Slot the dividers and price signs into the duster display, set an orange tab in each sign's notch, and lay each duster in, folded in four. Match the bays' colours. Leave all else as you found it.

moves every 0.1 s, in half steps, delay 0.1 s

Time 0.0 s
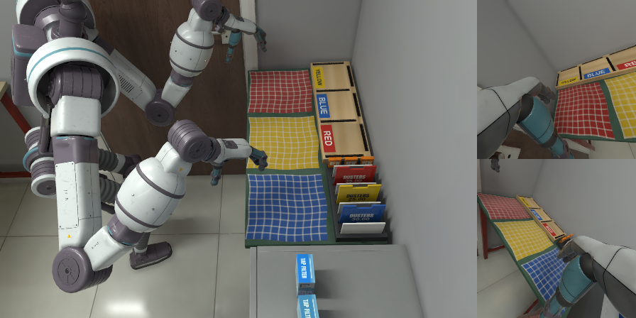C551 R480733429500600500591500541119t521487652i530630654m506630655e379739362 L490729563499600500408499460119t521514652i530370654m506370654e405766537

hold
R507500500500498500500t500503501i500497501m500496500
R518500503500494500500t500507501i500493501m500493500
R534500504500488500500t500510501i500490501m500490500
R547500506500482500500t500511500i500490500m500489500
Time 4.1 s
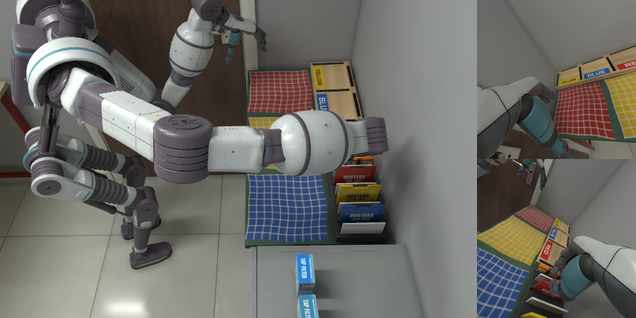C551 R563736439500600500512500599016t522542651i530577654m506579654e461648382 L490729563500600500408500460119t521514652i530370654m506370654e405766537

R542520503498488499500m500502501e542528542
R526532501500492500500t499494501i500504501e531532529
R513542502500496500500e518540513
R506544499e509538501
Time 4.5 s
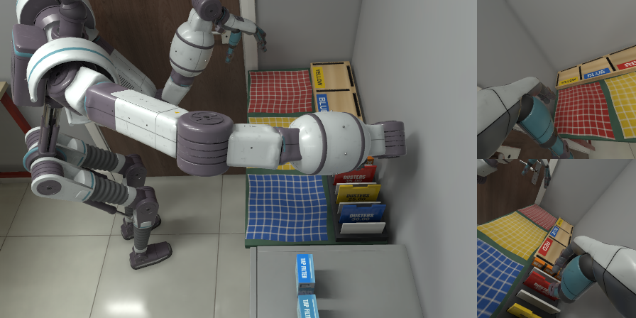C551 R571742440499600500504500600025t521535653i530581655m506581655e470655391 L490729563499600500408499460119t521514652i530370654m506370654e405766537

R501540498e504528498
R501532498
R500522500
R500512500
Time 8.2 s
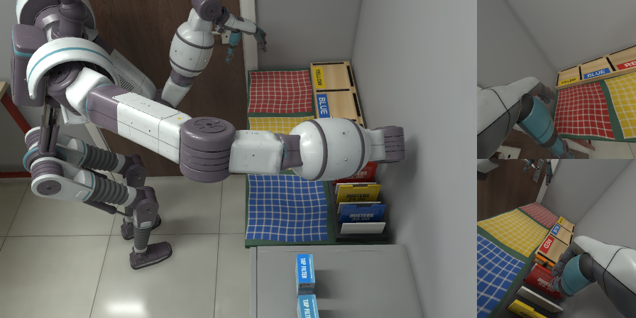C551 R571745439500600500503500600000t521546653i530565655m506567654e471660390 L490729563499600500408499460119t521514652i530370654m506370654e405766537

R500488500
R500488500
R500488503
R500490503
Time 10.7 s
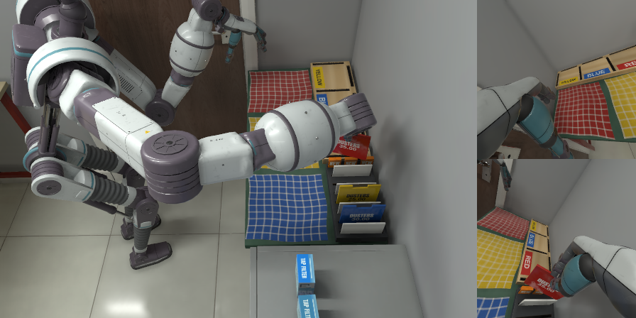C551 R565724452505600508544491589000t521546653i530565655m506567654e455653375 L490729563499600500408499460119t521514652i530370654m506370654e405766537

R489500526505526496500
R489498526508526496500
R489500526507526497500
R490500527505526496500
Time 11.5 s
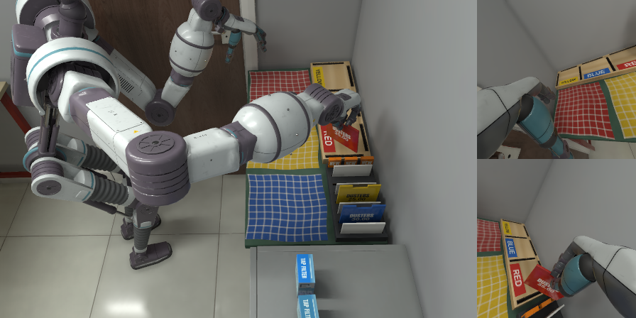C551 R562725464514598512574482565000t521546653i530565655m506567654e450649371 L490728563499600500408499460119t521514652i530370654m506370654e405766537

R512514531502526494500e519464528
R514514532502526494500e523490523
R517514532502526494500e525506520
R517512532502528494500e526516519
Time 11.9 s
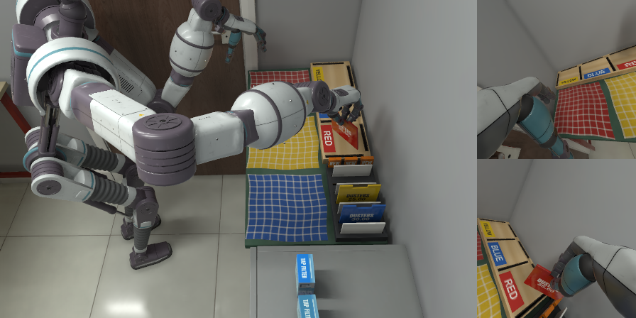C551 R565727471520597510584478549000t521546653i530565655m506567654e454642377 L490729563499600500408499460119t521514652i530370654m506370654e405766537

R517512532502528494500e528520520
R517512532503528492500e530520524
R517512532503526492500e532512530
R517512532503526492500
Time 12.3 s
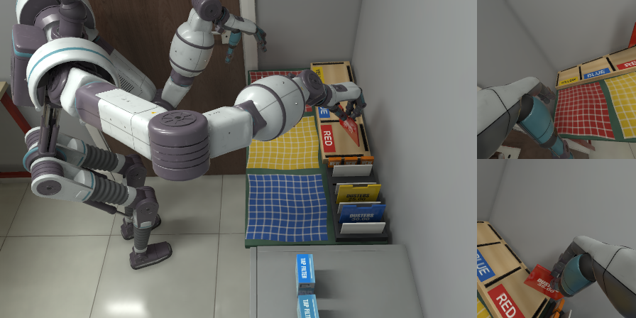C551 R569730478526596507591473531000t521546653i530565655m506567654e460645382 L490729563499600500408499460119t521514652i530370654m506370654e405766537

R518512533502528494500
R516514533502528494500
R516514533502526494500
R514512529502524494500t503519493m500494497
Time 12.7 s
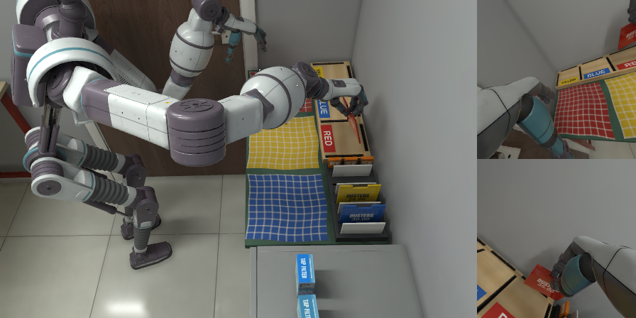C551 R572733484531595503594469512000t521546653i530565655m506567654e468646390 L490729563499600500408499460119t521514652i530370654m506370654e405766537

R513508526502520494500
R509508519501516496500
R506506512500512497500
R504502505
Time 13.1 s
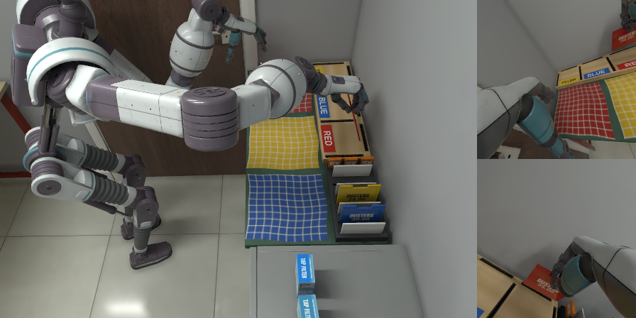C551 R575735489534594500594466498000t521546653i530566655m506567654e474646399 L490729563499600500408499460119t521514652i530370654m506370654e405766537

hold
hold
hold
hold
R503502500
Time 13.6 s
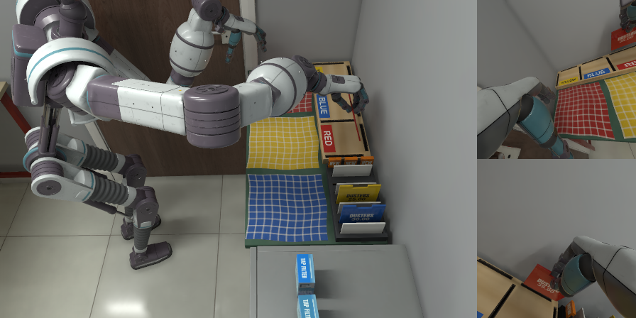C551 R575735490535594499594465497000t521546653i530566655m506567654e475646401 L490729563499600500408499460119t521514652i530370654m506370654e405766537

R506506499
R508512499
R511514498
R513518499
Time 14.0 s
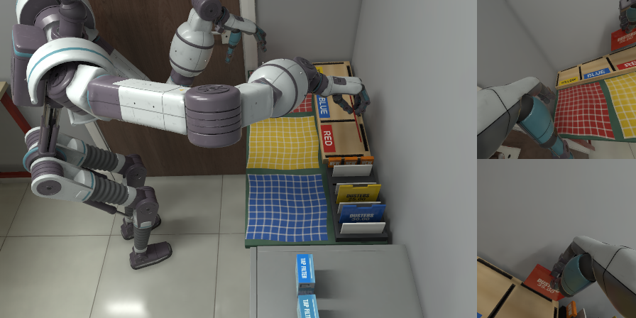C551 R577737489534594499594466497000t521546653i530566655m506567654e476646402 L490729563499600500408499460119t521514652i530370654m506370654e405766537

R514520500
R516520499t503518494i500486494
R516520499
R513518499
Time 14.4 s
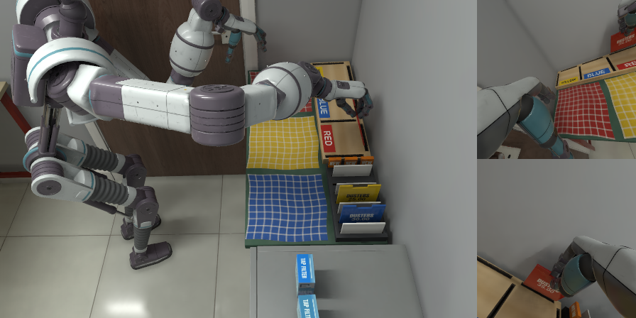C551 R580741489534594499594466497000t522546653i530565655m506567654e477648404 L490729563499600500408499460119t521514652i530370654m506370654e405766537

R510516500
R506512499
R504508498
R503504500
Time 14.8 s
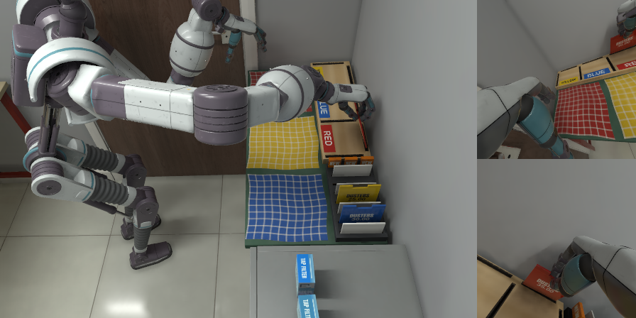C551 R582744489534594499594466497000t522546653i531565655m506567654e479649406 L490729563499600500408499460119t521514652i530370654m506370654e405766537

hold
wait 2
R498500499
R498502499
R500504500
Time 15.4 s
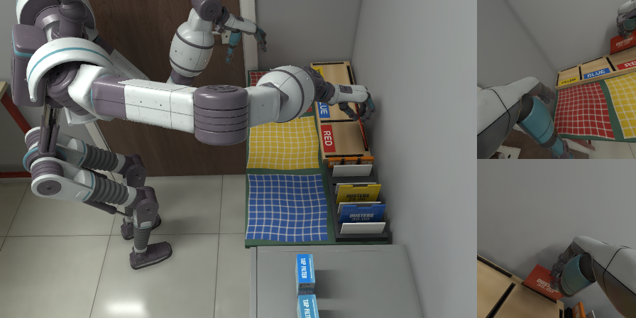C551 R582745489535594499594465497000t522546653i531565655m506567654e479650406 L490729563499600500408499460119t521514652i530370654m506370654e405766537

R500504500
R500504500499500502500
R500504500
R500504500
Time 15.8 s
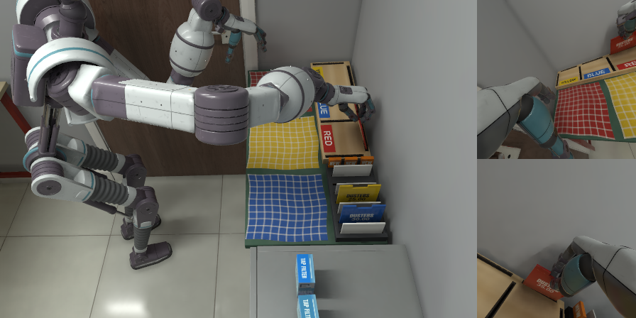C551 R582746489534594499594466497000t522546653i531565655m506567654e479650406 L490729563499600500408499460119t521514652i530370654m506370654e405766537

R497504500
R497504500
R500506500
R500500500
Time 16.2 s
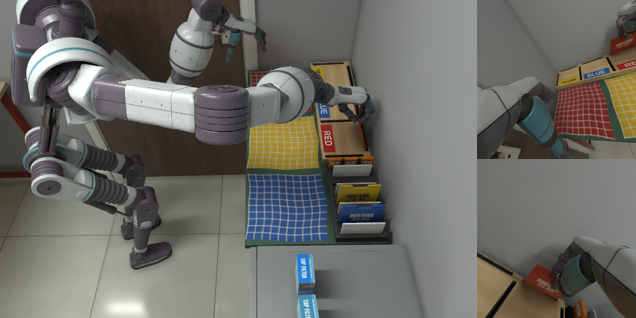C551 R582746489534594499594466497000t522546653i531565655m506567654e479650407 L490728563499600500408499460119t521514652i530370654m506370654e405766537

hold
hold
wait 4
R503500500t503516495i498489495m500495498
R506502499t503514496
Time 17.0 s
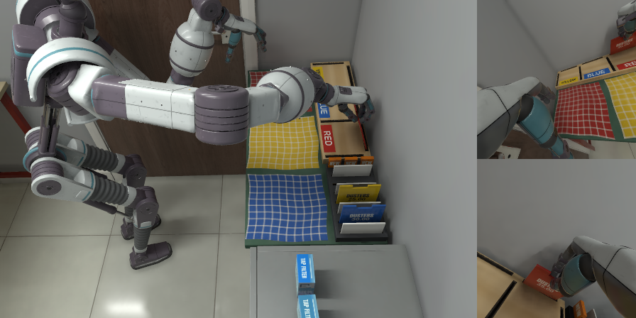C551 R582746489534594499594466497000t522546653i531565655m506567654e479650406 L490729563499600500408499460119t521514652i530370654m506370654e405766537

R507502500498502499500i498490496m500496498
R507504500t503513496
R507504500500500500500i500490496
R507500500t503512496
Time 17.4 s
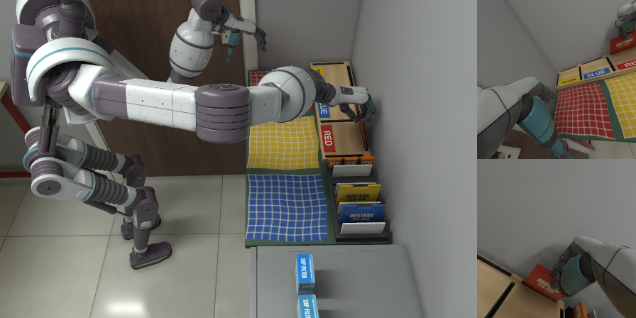C551 R583747489534594498594466496000t522546653i529566655m506567654e480650408 L490729563499600500408499460119t521514652i530370654m506370654e405766537

R507498500
R507500500
R507502500
R507504500
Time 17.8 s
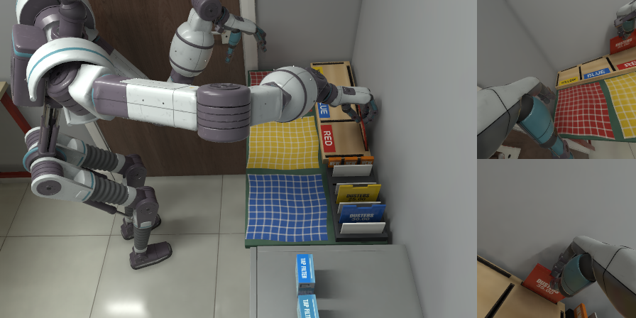C551 R585747489534594498594466497000t522546653i530566655m506567654e480651408 L490728563499600500408499460119t521514652i530370654m506370654e405766537

R507504500t502511497
R507502500i499490496
R507502500
R508502499
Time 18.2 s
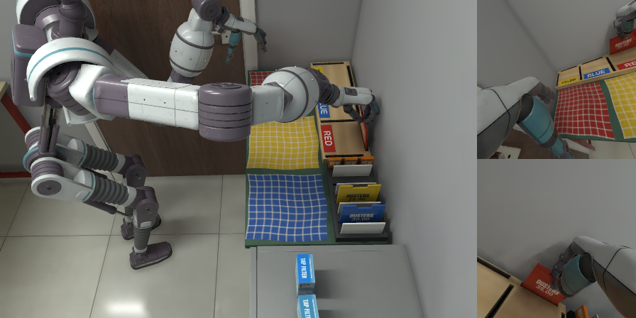C551 R586748489534594498594466497000t522545653i530566655m506566654e481651409 L490729563499600500408499460119t521514652i530370654m506370654e405766537

R508502499
R511504498
hold
hold
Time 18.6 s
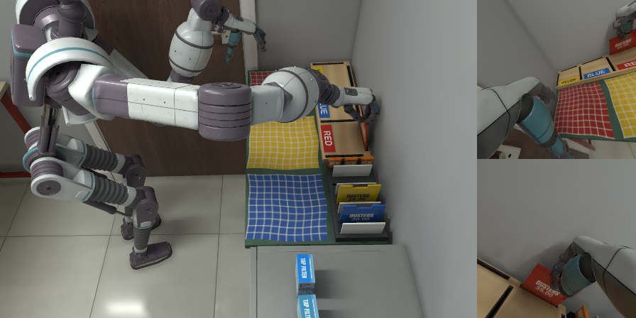C551 R587748489535594498594465496000t522545654i530565654m506565654e481651410 L490728563500600500408500460119t521514652i530370654m506370654e405766537

R508504499500500500500
R507504497501500496500
R506502499500500493500
R506502499500498493500
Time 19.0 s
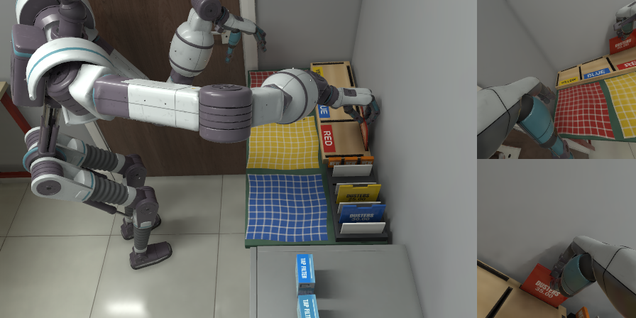C551 R587748489539592498592461496000t522545653i530565654m506566654e481652409 L490728563500600500408499460119t521514652i530370654m506370654e405766537

R503502500500498493500
R501500498499500492500
R502502501499500492500
R502502501499500492500
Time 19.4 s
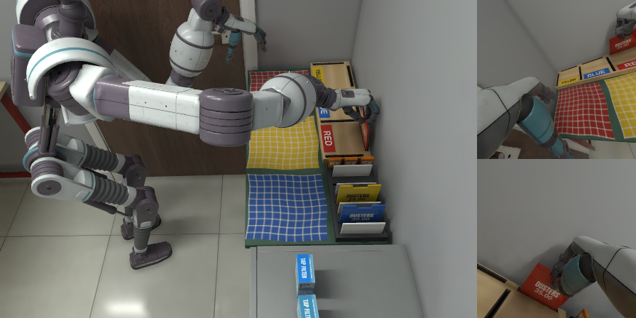C551 R588748489544590498590456497001t522545653i530566655m506567655e481654409 L490729563499600500408499460119t521514652i530370654m506370654e405766537

R500502500500500490500
R503502500500500490500
R503502500500500490500
R503502500500500490500
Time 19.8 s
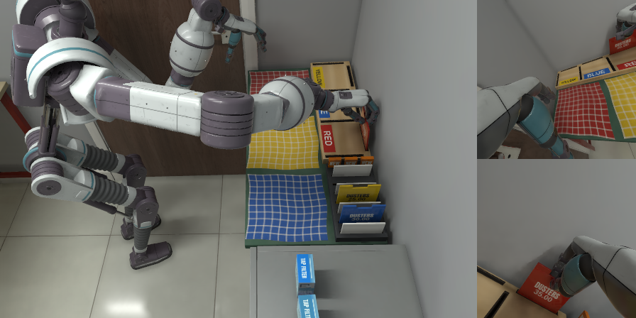C551 R588748489550587497587450497001t522545653i530566655m506567655e482656408 L490728563499600500408499460119t521514652i530370654m506370654e405766537

R503504500500500490500
R503504500500500490500
hold
hold
